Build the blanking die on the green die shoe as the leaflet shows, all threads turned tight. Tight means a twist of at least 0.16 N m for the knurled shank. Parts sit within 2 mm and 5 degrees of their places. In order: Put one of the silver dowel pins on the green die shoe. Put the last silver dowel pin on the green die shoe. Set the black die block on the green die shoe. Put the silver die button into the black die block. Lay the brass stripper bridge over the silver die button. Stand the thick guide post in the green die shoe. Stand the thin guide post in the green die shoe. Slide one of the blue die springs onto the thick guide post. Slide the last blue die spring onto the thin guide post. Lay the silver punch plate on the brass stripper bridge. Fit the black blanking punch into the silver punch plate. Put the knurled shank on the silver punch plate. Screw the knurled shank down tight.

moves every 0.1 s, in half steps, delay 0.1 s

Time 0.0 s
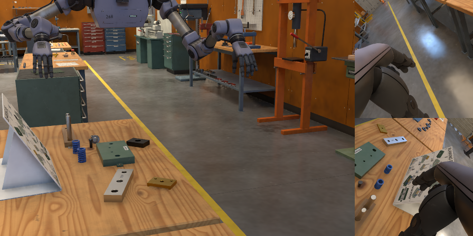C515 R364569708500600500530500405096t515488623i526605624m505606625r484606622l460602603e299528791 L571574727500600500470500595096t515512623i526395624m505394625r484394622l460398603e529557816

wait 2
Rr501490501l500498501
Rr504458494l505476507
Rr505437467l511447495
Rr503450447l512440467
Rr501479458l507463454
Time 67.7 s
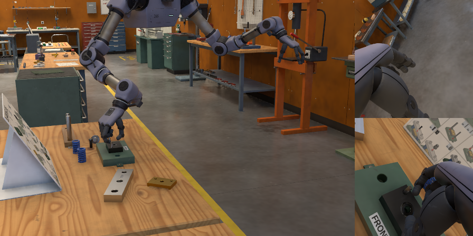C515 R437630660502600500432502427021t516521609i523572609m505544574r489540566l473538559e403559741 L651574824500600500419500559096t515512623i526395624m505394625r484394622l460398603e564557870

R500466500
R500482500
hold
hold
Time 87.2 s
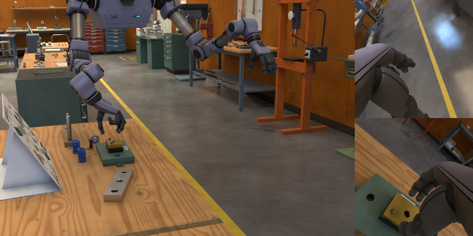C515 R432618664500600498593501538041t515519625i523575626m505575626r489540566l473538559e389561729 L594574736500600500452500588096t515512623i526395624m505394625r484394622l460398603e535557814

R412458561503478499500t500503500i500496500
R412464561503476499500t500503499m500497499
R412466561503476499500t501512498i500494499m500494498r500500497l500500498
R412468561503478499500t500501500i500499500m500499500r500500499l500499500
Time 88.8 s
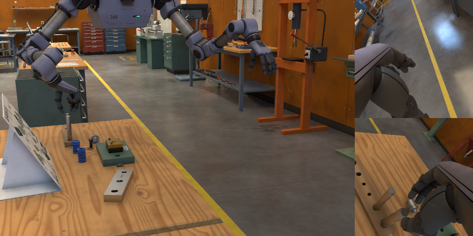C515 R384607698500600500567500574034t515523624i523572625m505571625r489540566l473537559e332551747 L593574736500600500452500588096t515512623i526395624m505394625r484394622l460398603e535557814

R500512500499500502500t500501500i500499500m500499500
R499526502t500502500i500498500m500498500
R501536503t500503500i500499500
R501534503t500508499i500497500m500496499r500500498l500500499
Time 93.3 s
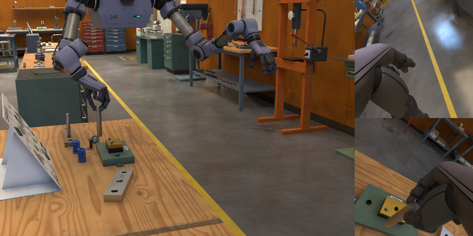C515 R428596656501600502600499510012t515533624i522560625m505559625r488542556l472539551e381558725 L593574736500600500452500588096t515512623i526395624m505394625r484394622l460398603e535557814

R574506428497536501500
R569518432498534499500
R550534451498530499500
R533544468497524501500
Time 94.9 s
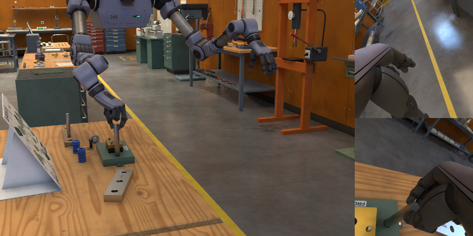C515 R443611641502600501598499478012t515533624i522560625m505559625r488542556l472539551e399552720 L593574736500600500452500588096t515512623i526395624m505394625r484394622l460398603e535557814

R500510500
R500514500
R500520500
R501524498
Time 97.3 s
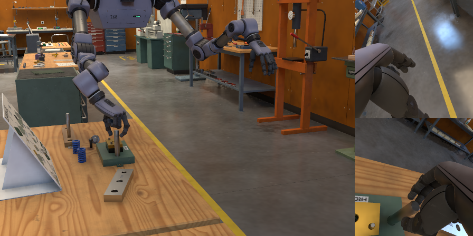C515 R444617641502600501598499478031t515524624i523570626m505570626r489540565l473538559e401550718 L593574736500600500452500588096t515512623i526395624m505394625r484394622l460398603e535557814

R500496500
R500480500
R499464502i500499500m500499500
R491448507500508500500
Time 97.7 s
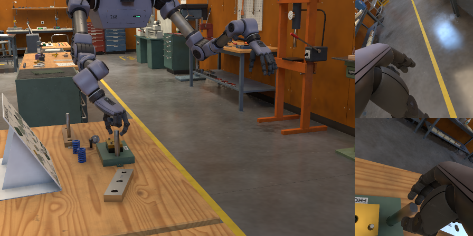C515 R444613641502600501598499478031t515524624i523570626m505570626r489540566l473538559e400552719 L593574736500600500452500588096t515512623i526395624m505394625r484394622l460398603e535557814

R483440518502518501500
R466450538502528501500
R451464555502534501500
R438478568500538500500
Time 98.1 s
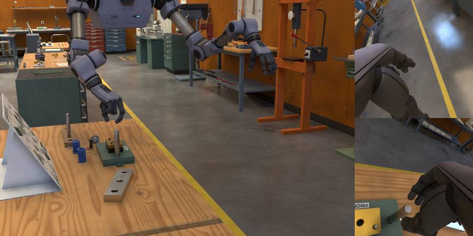C515 R437603647501600501592499461030t515524624i522569626m505569625r489540566l473538559e390562730 L594574736500600500452500588096t515512623i526395624m505394625r484394622l460398603e535557814

R437488570500538500500
R436494571502538501500m500501500
R436496571502538501500
R435498570502538501500
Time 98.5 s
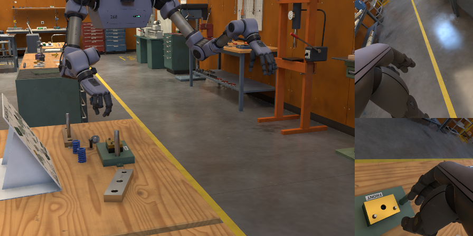C515 R424601662501600500578499438031t515524624i522569626m505569626r489540566l473538559e375570748 L593574736500600500452500588096t515512623i526395624m505394625r484394622l460398603e535557814

R436498569500538500500
R436498569500538500500
R436498571502538501500
R436498571502538501500
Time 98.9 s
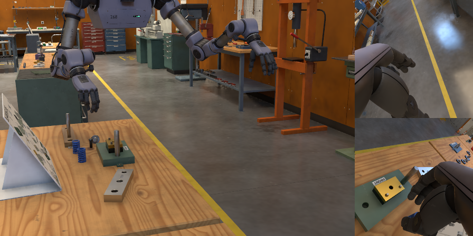C515 R411600676501600500559499419031t515524624i522569626m505570626r489540566l473538559e360572765 L593574736500600500452500588096t515512623i526395624m505394625r484394622l460398603e535557814

R436496569502538501500
R436496569500538500500
R438498568500538500500
R436500571502538501500
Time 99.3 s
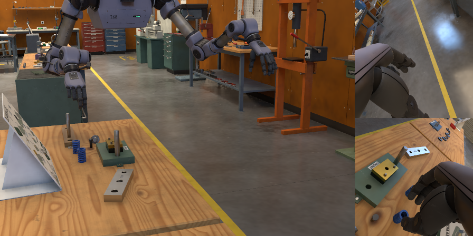C515 R396599692501600500531499405031t515524624i522569626m505570626r489540566l473538559e347568781 L593574736500600500452500588096t515512623i526395624m505394625r484394622l460398603e535557814

R438502568502538501500
R439506563501536503500
R445512560501534503500
R456522550500528500500
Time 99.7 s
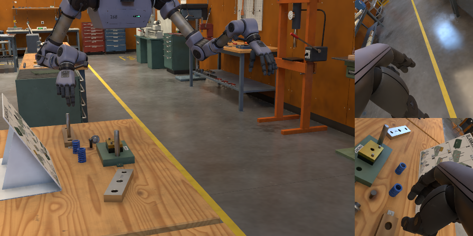C515 R385600703500600500510500400031t515524624i522569626m505570626r489540566l473538559e337560795 L593574736500600500452500588096t515512623i526395624m505394625r484394622l460398603e535557814

R466528538500524500500
R480532521502516501500
R492530509502510501500
R499520502500506500500
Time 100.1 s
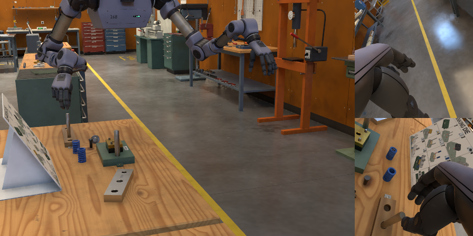C515 R381606709500600501497501400031t515524624i522569626m505570626r489540566l473538559e338558803 L593574736500600500452500588096t515512623i526395624m505394625r484394622l460398603e535557814

R500508500
hold
hold
R500514500t500501500i500499500m500499500
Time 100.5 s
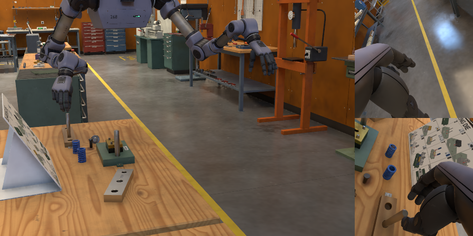C515 R381607709500600500495500400031t515524624i522569626m505570626r489540566l473538559e339559804 L593574736500600500452500588096t515512623i526395624m505394625r484394622l460398603e535557814

R500526500499498502500t500503499i500497499m500498499
R499534502t501510498i500494498m500495498r500500498l500500498
R499534502t500502500i500499500m500498500r500500501l500499500
R500530500t500502500i500499500m500499500r500500501
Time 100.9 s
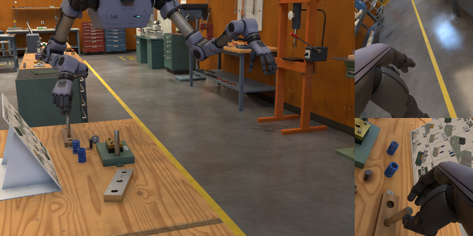C515 R380613709500600500496500400021t516530623i522565624m505566624r489540565l473538558e342560805 L593574736500600500452500588096t515512623i526395624m505394625r484394622l460398603e535557814

R502522501t500507498i500496499m500496499r500500498l500500499
Rt500499500i500501500m500500501r500500499l500501500
Rt500503500i500499500m500498500r500500499l500501499
R498500499t500494502i500503501m500503501r500500502l500500501
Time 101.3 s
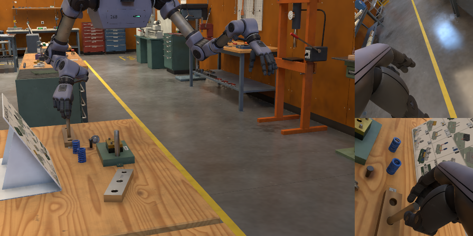C515 R381616709500600500496500400019t515531623i522565624m505565625r489540565l473538558e344561806 L593574736500600500452500588096t515512623i526395624m505394625r484394622l460398603e535557814

Rt500499501i500499501m500498500
Rt500502501i500498501m500496501
Ri500496500
Rt500504500i499494500m500495500
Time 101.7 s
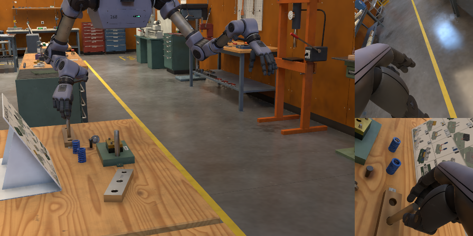C515 R380616709500600500496500400016t515532624i522563625m505562626r489540566l473538559e344561806 L593574736500600500452500588096t515512623i526395624m505394625r484394622l460398603e535557814

Rt500504500i499495500m500494500
Rt500504500i500495500m500494500
Rt500499500i499494500m500499500
Rt500505498i500497499m500497498
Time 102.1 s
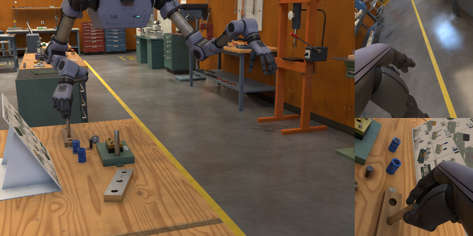C515 R380616709500600500496500400010t515532625i521558626m505558626r489540566l473538559e344561806 L593574736500600500452500588096t515512623i526395624m505394625r484394622l460398603e535557814

Rt501514496i500495498m500494497r500500497l500500498
Rt502520493i500493497m500492496
R500494500t501515495i500494497m500493497r500500497l500500497
R500484500r500500497
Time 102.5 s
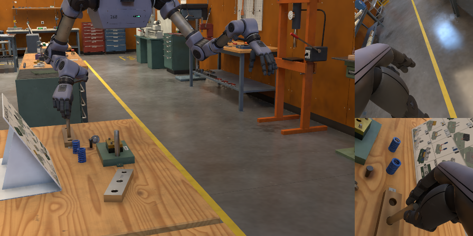C515 R380616709500600500496500400008t515535624i521558626m505557626r489540563l473538557e343561806 L593574736500600500452500588096t515512623i526395624m505394625r484394622l460398603e535557814

R500472500r500500497l500500498
R500462500r500500497l500500498
R501458498t501514495i499493498m500492496r500500497l500500498
R501460498t502516494i499492497l500501498
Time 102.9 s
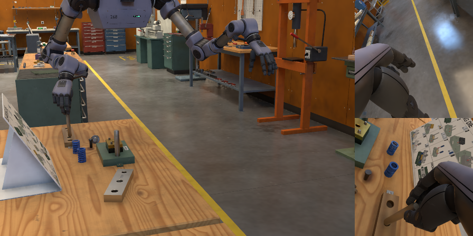C515 R380609709500600500496500400008t515535624i521558625m505557626r489540559l473538554e340559805 L593574736500600500452500588096t515512623i526395624m505394625r484394622l460398603e535557814

R501472498t502518494i499490497m500490495r500501497l500501498
R500486500t502519493l500501498
hold
Rr500501499l500501499
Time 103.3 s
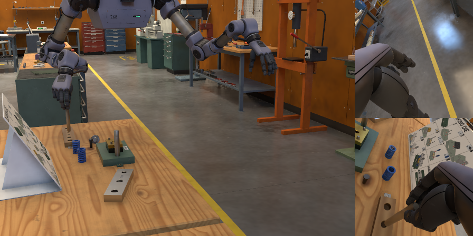C515 R380606709500600500496500400007t515535624i521558625m505557626r488541557l473539552e339559804 L593574736500600500452500588096t515512623i526395624m505394625r484394622l460398603e535557814

hold
R508498495500496500500
R518496490500490500500
R533494480500484500500
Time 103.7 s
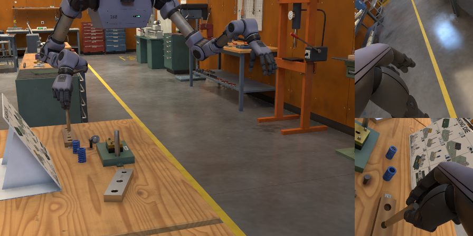C515 R382605708500600500499500400007t515535624i521558625m505557626r488542556l472539551e340560803 L593574736500600500452500588096t515512623i526395624m505394625r484394622l460398603e535557814

R544492473500476500500
R555490467498470499500
R561490464498464499500
R565490462498464499500
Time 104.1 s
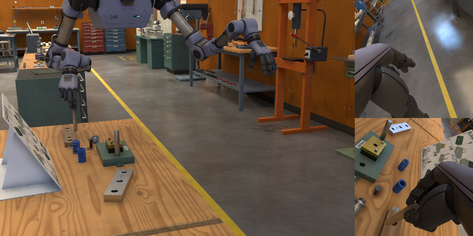C515 R393604702500600499520499402007t515535624i521558625m505557626r488542556l472539551e349566797 L593574736500600500452500588096t515512623i526395624m505394625r484394622l460398603e535557814

R566488460498464499500
R566488460498464499500
R566488460500462500500
R568488461500462500500
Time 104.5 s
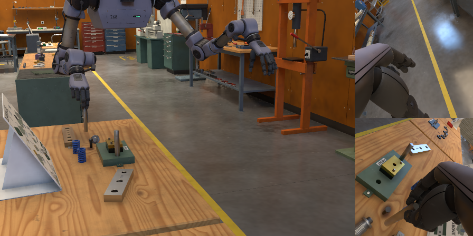C515 R406602694500600498544498410007t515535624i521558625m505557626r488542556l472539551e361573787 L593574736500600500452500588096t515512623i526395624m505394625r484394622l460398603e535557814

R569488459498462499500
R566490460498464499500
R563490461498464499500
R563494461498464499500
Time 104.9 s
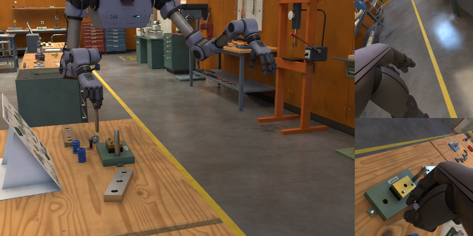C515 R420600686501600497567498425007t515535624i521558625m505557626r488542556l472539551e372576775 L593574736500600500452500588096t515512623i526395624m505394625r484394622l460398603e535557814

R558502465498466499500
R550514471500470500500
R536524479501476498500
R522530487499482497500
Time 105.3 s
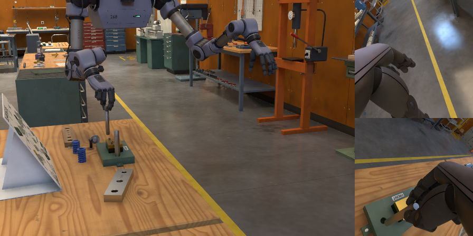C515 R431603680502600498581497442007t515535624i521558625m505557626r488542556l472539551e381575766 L594574736500600500452500588096t515512623i526395624m505394625r484394622l460398603e535557814

R508530495498488499500
R501524498
hold
R500502500
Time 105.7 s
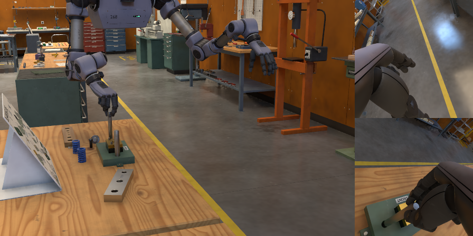C515 R431608679502600497584497446007t515535624i521558625m505557626r488542556l472539551e380575765 L593574736500600500452500588096t515512623i526395624m505394625r484394622l460398603e535557814

hold
hold
hold
R500504500
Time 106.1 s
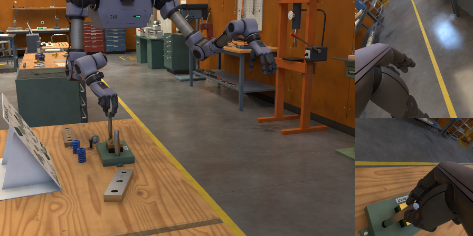C515 R432608679502600497584497446007t515535624i521558625m505557626r488542556l472539551e380575765 L593574736500600500452500588096t515512623i526395624m505394625r484394622l460398603e535557814

R500510500501500498500
R500512500
R500510500
R500508500
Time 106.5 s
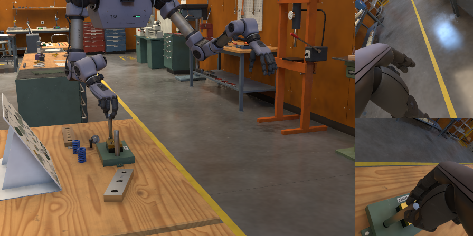C515 R432610679503600498584496446007t515535624i521558625m505557626r488542556l472539551e380575765 L593574736500600500452500588096t515512623i526395624m505394625r484394622l460398603e535557814

R500510500
R501512498
R500516500
R500520500
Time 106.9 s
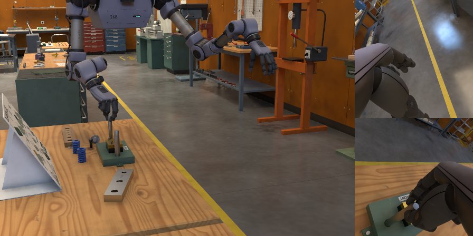C515 R432613679503600498584496446007t515535624i521558625m505557626r488542556l472539551e380576766 L593574736500600500452500588096t515512623i526395624m505394625r484394622l460398603e535557814

R500524500
R500520500
R500512500
hold
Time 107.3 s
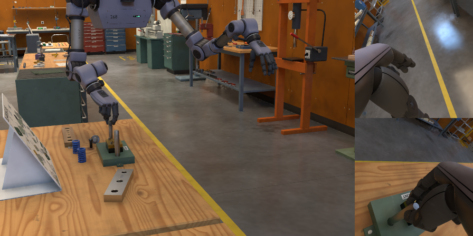C515 R432617679503600498584496446007t515535624i521558625m505557625r488542556l472539551e381576766 L593574736500600500452500588096t515512623i526395624m505394625r484394622l460398603e535557814

R500502500
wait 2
Rt501509497i500495498m500495498
Rt500499500i500499500m500499500
Ri500501500m500501500
hold
Rt500500499i500501500m500501500
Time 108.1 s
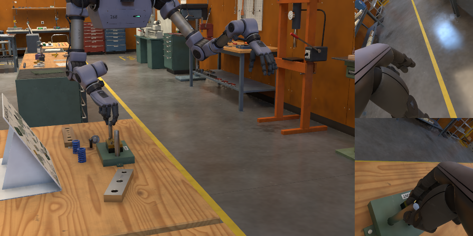C515 R432617679503600498584496446011t515533624i522559626m505559626r488542556l472539551e381576766 L593574736500600500452500588096t515512623i526395624m505394625r484394622l460398603e535557814

Rt500499500i500501500m500501500
Rt500496500i501506500m500506500
Rt500491500i501509499m500511499r500499505l500499504
Rt500493501i501507500m500508500l501498505
Rt500497500m500504500r500500506l500498505
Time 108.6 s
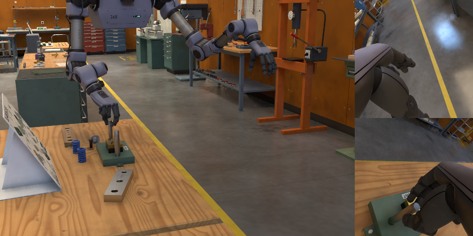C515 R432617679503600498584496446027t515525624i522567625m505568625r488541560l473538555e381576766 L593574736500600500452500588096t515512623i526395624m505394625r484394622l460398603e535557814

Rr500499505l500499504
Rt500501500r500499504l500500503
Rr500499503
hold
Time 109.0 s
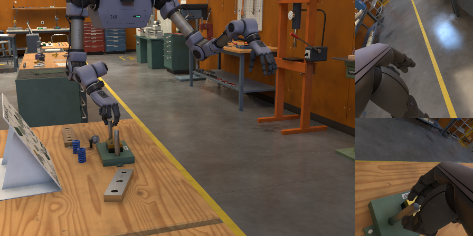C515 R432617679503600498584496446027t515526624i522568626m505568625r489540566l473537559e381576766 L593574736500600500452500588096t515512623i526395624m505394625r484394622l460398603e535557814

R500490500t500496500i500504500m500503500
R500474500t500493500i501507500m500507500
R495454497t500491500i501509500m500508500
R488436497
R463448492
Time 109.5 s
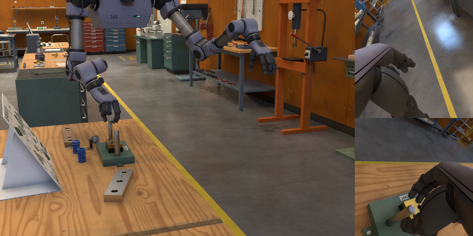C515 R431611679503600497584496446043t515518624i523576626m505576625r489540566l473538559e379575765 L593574736500600500452500588096t515512623i526395624m505394625r484394622l460398603e535557814

R430484484502500501500
R406520478503500502500
R398536476503500502500
R406540478502500501500
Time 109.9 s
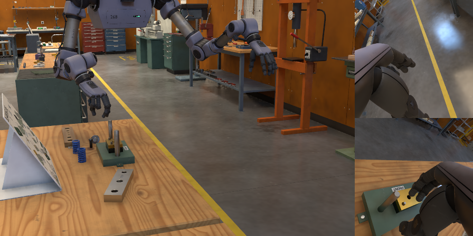C515 R416608675502600499584498446046t515516624i523578626m505577625r489540566l473538559e358570760 L593574736500600500452500588096t515512623i526395624m505394625r484394622l460398603e535557814

R410544479502500501500
R426550484
R449552488501500503500
R473550495
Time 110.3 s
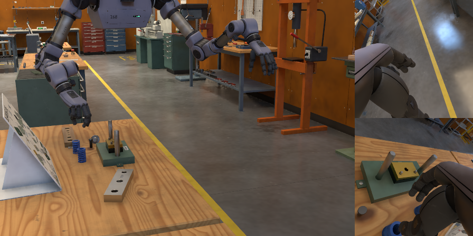C515 R399618671501600500584499446046t515516624i523578626m505577625r489540566l473538559e346564757 L593574736500600500452500588096t515512623i526395624m505394625r484394622l460398603e535557814

R489542498
R496530500
R500514500
hold
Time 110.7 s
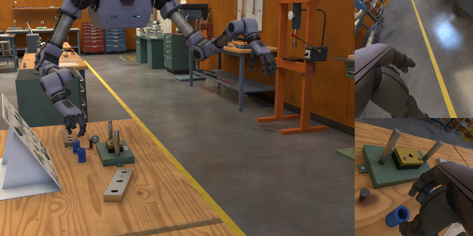C515 R397626671500600500584500446046t515516624i523578626m505577625r489540566l473538559e348565757 L593574736500600500452500588096t515512623i526395624m505394625r484394622l460398603e535557814

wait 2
R500500500
R500508500t500501500i500499500m500499500
R500520500
R502530501500498500500t500502500
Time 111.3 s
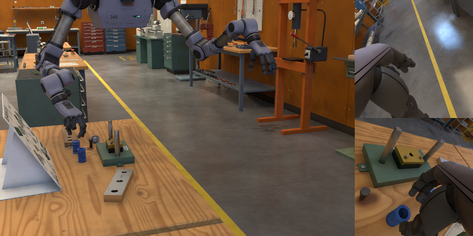C515 R397627671500600500584500446045t515517624i523577626m505577625r489540566l473538559e349566757 L593574736500600500452500588096t515512623i526395624m505394625r484394622l460398603e535557814

R502534501t500506499i500497499m500497499r500500499
R502528501t500501500i500498500m500499500r500500501
R500522500t500503500i500498500m500498500r500501500
R500514500t500499500m500500501r500500501
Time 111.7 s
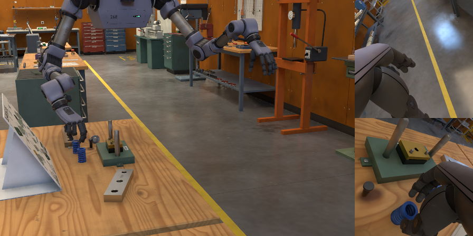C515 R397633671500600500585500447040t515520624i523575625m505575625r489540566l473538559e352567757 L593574736500600500452500588096t515512623i526395624m505394625r484394622l460398603e535557814

Rt500499500
R500502500m500501500
Rt500501500i500498500m500497499
Rt500504500i500495500m500494499
Rm500495500
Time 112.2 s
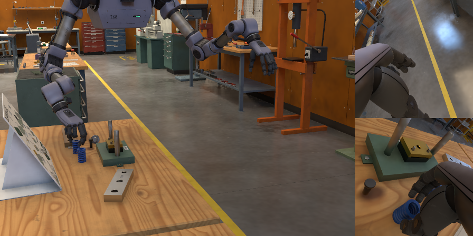C515 R397634671500600500585500447038t515520624i523573625m505573625r489540566l473538559e352567757 L593574736500600500452500588096t515512623i526395624m505394625r484394622l460398603e535557814

Rt500504500i500495500m500496500
Rt500504500i500495500m500496500
Ri500495500m500495500
Rt500499500i500495500m500495500
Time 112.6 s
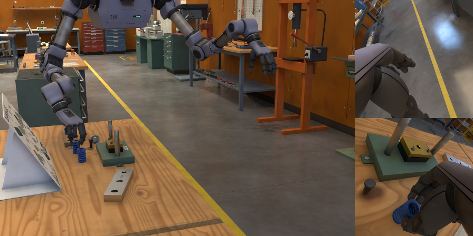C515 R397634671500600500585500447028t515524624i522567626m505567625r489540566l473538559e352567757 L593574736500600500452500588096t515512623i526395624m505394625r484394622l460398603e535557814

Rt500503499i500498499m500499499r500500499
Rt501511497i500496498m500497498r500500497l500500498
Rt501519496i500495498m500495498
R501498498i499493498m500494498r500500497l500500497
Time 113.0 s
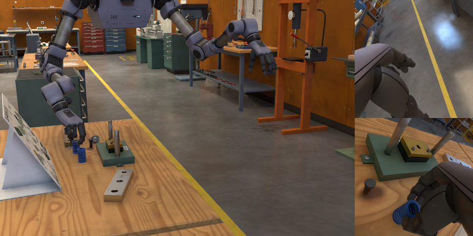C515 R397634671500600500585500447026t515525624i522566625m505566625r489540564l473538558e352567757 L593574736500600500452500588096t515512623i526395624m505394625r484394622l460398603e535557814

R501488498i499492498m500493497r500500497
R500476500t502515496i499491498m500492497r500500497l500500498
R498468499r500500497l500500498
R500468500r500500497l500500498
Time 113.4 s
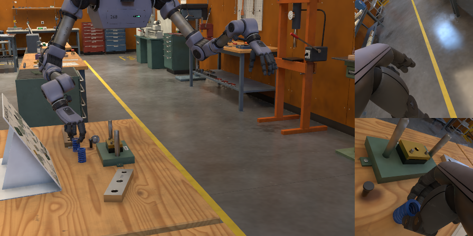C515 R397631671500600500585500447025t515526624i522566625m505566625r489540560l473538555e350567757 L593574736500600500452500588096t515512623i526395624m505394625r484394622l460398603e535557814

R500478500
Rr500501498l500501498
R500500500
hold
R504498498r500501498l500501499
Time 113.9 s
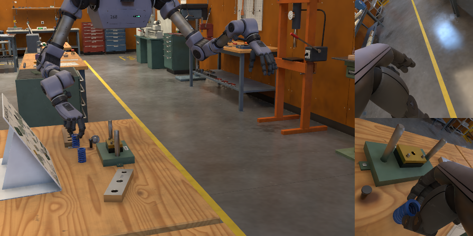C515 R397628671500600500585500447025t515526624i522566625m505566625r488541558l473538552e349566757 L593574736500600500452500588096t515512623i526395624m505394625r484394622l460398603e535557814

R515488490
R530474481
R547460468r500501500l500501499
R559450461
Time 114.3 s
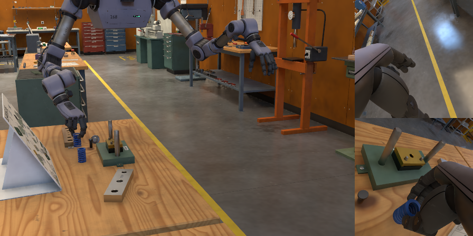C515 R401625669500600500585500447025t515526624i522566625m505566625r488542556l472539552e354567754 L593574736500600500452500588096t515512623i526395624m505394625r484394622l460398603e535557814

R570442453
R574438451501500498500
R577436448
R577436448
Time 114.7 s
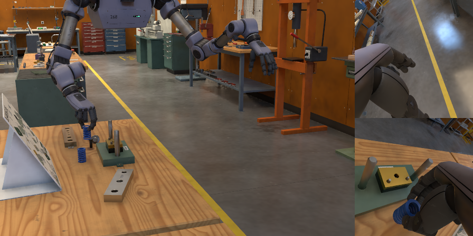C515 R415613659501600500585500447025t515526624i522566625m505566625r488543556l472540551e369568745 L593574736500600500452500588096t515512623i526395624m505394625r484394622l460398603e535557814

R579436450
R576438450
R574440451
R570450453500502500500
